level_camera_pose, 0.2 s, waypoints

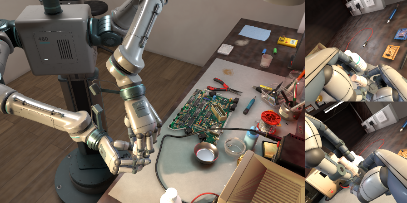R -20 582 441, 97 22 4, 4 0 -100, 3, tips 14 38 120, 23 60 122, 5 52 121, -8 29 64, -18 31 57. L -38 535 442, -5 100 -4, -50 1 87, 35, tips 15 -22 122, 24 -72 123, 6 -73 123, -9 -32 78, -18 -32 70. Camera 694, 0 65 76, 100 0 0
R495646360597522504504500400003t500500500i500500500m500500500r500500500l500500500 L490634361495600496450501587035t500500500i500500500m500500500r500500500l500500500

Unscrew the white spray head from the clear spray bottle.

R495646360597522504504500400000t503519493i498489498m500493497r500500499l501500500 L490635360498600499460500591035r500500499
